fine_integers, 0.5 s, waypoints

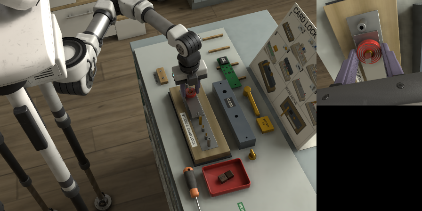R 609 0 943, -1 0 -100, 100 0 -1, 39. Base. Camera 374 -912 2013, 8 64 -77, 97 -24 -10
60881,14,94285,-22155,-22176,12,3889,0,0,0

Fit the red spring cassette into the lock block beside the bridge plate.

60781,12,93189,-22136,-22143,43,2945,-47,-13,2
